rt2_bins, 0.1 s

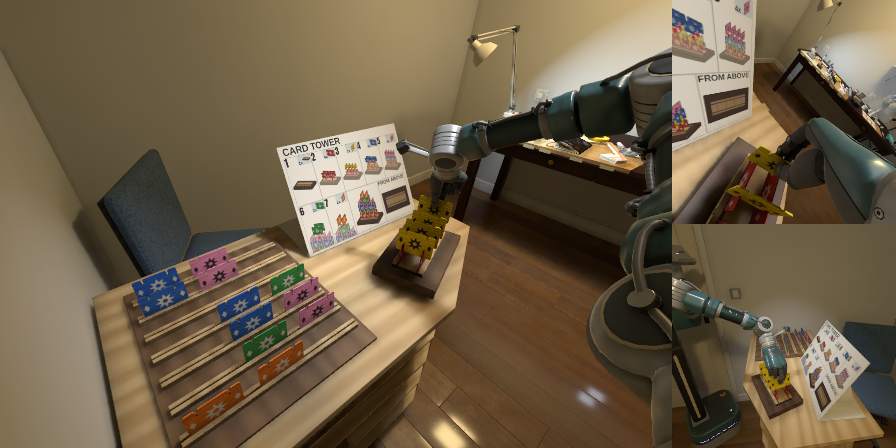R 249 -728 139, 1 -5 -100, -17 -98 5, 0, tips 15 39 124, 23 51 125, 5 51 125, -10 43 56, -22 42 51. Base. Camera 253 30 544, 29 -78 -56, -93 -36 2

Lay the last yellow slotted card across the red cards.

0 128 128 126 128 128 128 255 128 128 128 128 128 128 128 128 128 128 128 128 128 128 128 128 128 128
